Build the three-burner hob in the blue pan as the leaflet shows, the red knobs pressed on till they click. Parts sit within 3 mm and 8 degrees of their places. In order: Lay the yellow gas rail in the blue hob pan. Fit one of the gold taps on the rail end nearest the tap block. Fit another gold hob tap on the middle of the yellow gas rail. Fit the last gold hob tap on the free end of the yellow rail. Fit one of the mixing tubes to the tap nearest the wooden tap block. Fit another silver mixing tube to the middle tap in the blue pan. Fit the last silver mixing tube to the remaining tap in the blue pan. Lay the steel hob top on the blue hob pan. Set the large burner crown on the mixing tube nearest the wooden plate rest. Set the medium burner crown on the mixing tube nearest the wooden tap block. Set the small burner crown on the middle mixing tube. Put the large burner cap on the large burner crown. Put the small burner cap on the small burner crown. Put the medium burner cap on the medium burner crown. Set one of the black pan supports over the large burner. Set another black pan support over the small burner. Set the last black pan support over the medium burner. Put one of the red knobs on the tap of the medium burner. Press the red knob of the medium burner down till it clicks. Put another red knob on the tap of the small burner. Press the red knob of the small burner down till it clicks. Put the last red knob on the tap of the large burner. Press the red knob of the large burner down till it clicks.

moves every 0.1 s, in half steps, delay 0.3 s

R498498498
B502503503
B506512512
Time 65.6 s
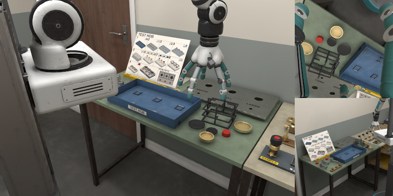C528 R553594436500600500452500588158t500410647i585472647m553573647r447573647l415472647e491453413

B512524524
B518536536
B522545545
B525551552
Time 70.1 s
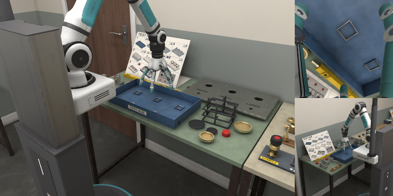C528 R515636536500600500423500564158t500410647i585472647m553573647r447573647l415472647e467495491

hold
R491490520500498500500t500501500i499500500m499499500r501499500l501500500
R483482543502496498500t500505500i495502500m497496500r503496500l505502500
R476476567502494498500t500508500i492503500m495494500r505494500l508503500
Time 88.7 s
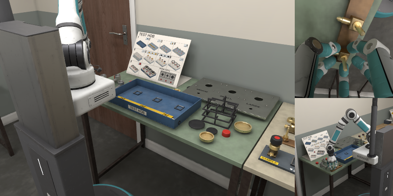C528 R410652567494599491403492475029t500477646i521493647m513518646r487518647l479493646e423504517

R500500498t500504500i495502500m497496500r503496500l504502500
Rt500504500r503496500
Rt500504500i494501500m497496500r503496500l505501500
Rt500505500i494501500m497496500r503495500l505501500
Rt500499500i494502500m497496500r504495500l500500499
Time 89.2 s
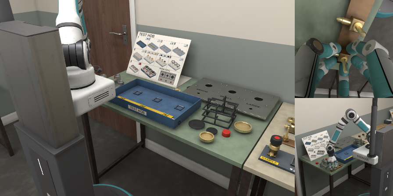C528 R410652567494599491403492475026t500479646i520494647m512517647r488516647l480494647e423504517

Rt500501499i497501498m499499499r502498498l503501498
Rt500507496i490504493m494492494r507492493l511503494
Rt500514493i482506488m490486489r511485488l519506490
Rt500517491i477508484m487482486r514481485l523507486
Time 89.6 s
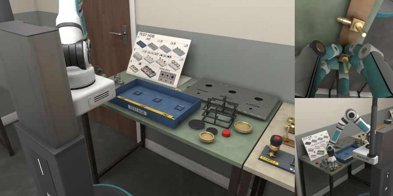C528 R410652567494599492403492475019t500481647i515495648m509513648r490513648l482494647e423504517

hold
hold
R500470496l521507487
R502444496
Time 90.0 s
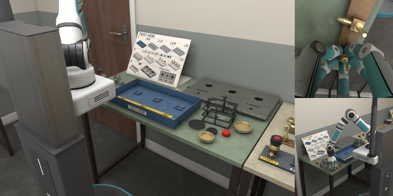C528 R410653567494599492403492475015t500483646i514495647m509512646r491512646l484495646e423504518

R506432492
R514434488
R531446479
R549460466
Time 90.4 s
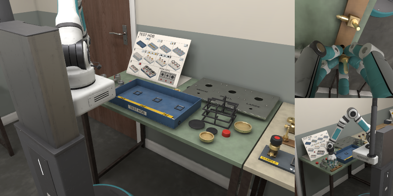C528 R410645566494599492403492475015t500484646i514495647m509512646r491512646l484495646e424501514

R570474452
R584482443
R588488439
R588488441
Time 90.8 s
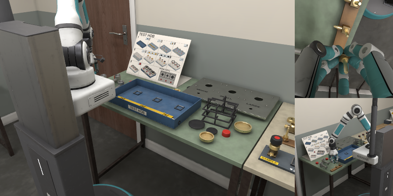C528 R418635561493599492403492475015t500484646i514495647m509512646r491512646l484495646e428494504

R586488441
R586488441
R588488441
R588488441
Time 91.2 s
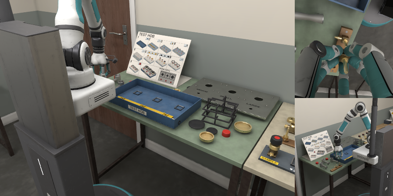C528 R438632549493599492403491476015t500484646i514495647m509512646r491512646l484495646e435489494

R588488441
R582492445
R557506460m488481486r515483486l520508487
R531520479
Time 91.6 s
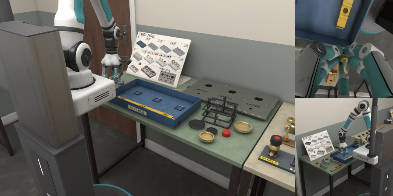C528 R457630536493599492403491476015t500484646i514495647m509512646r491512646l484495646e441486485

R512518492
hold
hold
hold
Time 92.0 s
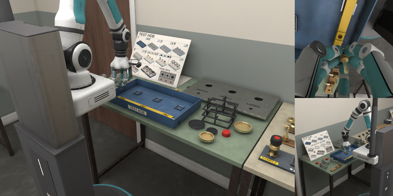C528 R467632529493599492403491475015t500484646i514495647m509512646r491512646l484495646e445486483

R500518498
R502538498
R502544500500502500500
R502540500
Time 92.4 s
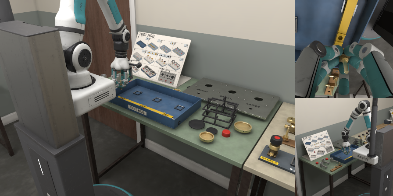C528 R467633529494599492403492475015t500484646i514495647m509512646r491512646l484495646e445486483

R502532498
R500522496
R500518496
R500516498
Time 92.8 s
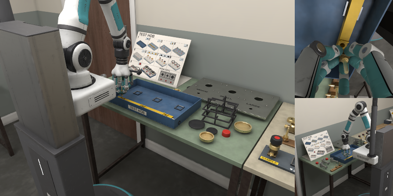C528 R467643529494599491403492476015t500484646i514495647m509512646r491512646l484495646e449489492

R500516498
R500514496
R500508496i478509485m487482486l520507488
hold
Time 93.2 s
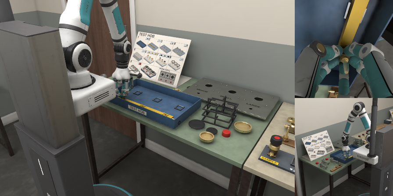C528 R468647529494599491403492476015t500484646i514495647m509512646r491512646l484495646e452492496

R500500498
hold
Rt500511494i483507489m490486490r511486490l515505492
Rt500504498i494502497m496495497r504495497l505502498
Rt500499500i501500500m500501500r500501500l499500500
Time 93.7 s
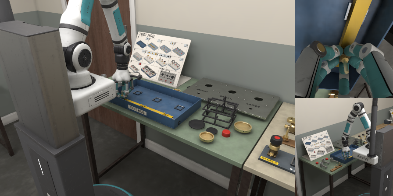C528 R467649529494599492403492476015t500484646i514495647m509512646r492512646l485496646e453493498

hold
Rt500499500m500500499r500500499
Ri500500499m500500499r500500499l499499500
Rt500497499i502499499m502502499r498502499l497498500
Rt500494500i507498499m504506500r496506500l494498500
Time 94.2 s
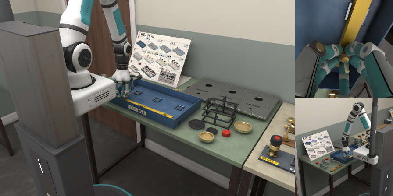C528 R468648529494599492403492476019t500482646i516495647m510514647r491514647l483495646e453493498

Rt500494500i507498500m505507501r496506500l494498500
Rt500497500i505499500m506508502r497504500l496499500
Rm506509503l499499501
Rt500501500m506509503
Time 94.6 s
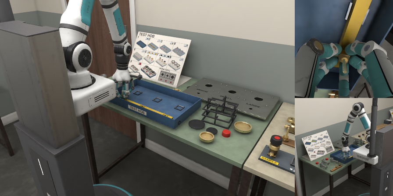C528 R468649529494599491403492476022t500479646i518494646m510514645r489516646l480494646e453493498

Rm507509504r500500501
R500498496m507509504
Rm507509504
R500498496m506508504
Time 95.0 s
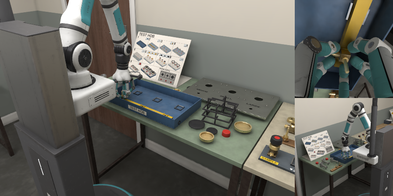C528 R468648530493599491403492476029t500476646i523493646m512516644r486520646l477492647e453493498

hold
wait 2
R498476496
R500452498
R498440504m501500500
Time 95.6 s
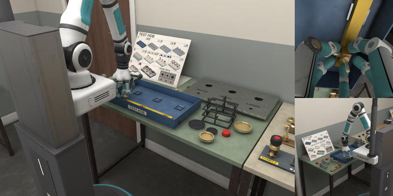C528 R468648530494599491403492476032t500477646i523493646m514520647r486520647l477492647e453493497

R490444512i499500501m496494498r501499500l501501500
R469458523t500501499i497501499m494492496r503496498l504502498
R447476532t500507497i490503495m491488493r507490494l511504494
R429490540t500499500i499500499m498498498r501498499l502500499
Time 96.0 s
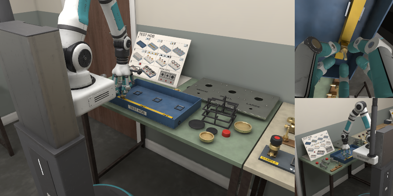C528 R468640530494599492403492476037t500477646i523493646m518525649r486520647l477492647e449489490

R419500543t500503499i494502497m496494497r504495497l506502497
R414504545t500507496i489504494m493490494r507491494l511503494
R414504547t500512494i484505491m490486491r510487491l516505491
R414504547t500508496i489503494m493491494r506491494l511504494
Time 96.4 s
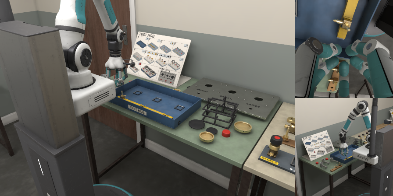C528 R457634537494599491403492476021t500480644i517495644m511515644r490513644l484495644e442487488

R414504547t500492505i512497506m506510506r492510506l487497506
R416504545i513497507
R423506543r493509505
R447516528m503504502
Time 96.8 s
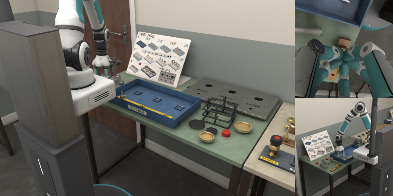C528 R440635546494599491403492476006t500486641i508496640m507508640r495507640l492496640e436489495

R474524513l498499501
R492518504
hold
hold
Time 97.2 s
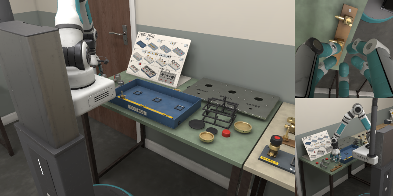C528 R422637557494599491403492476027t500478646i520493646m512518646r487517646l479493646e430492502

hold
R500516498502498500500
R502534498
R502540498
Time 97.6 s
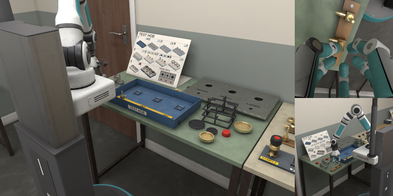C528 R421640557494599491403492476028t500478646i521493646m513518646r487518646l479493646e429494504

R502538498
R500536498
R500532496
R500518496
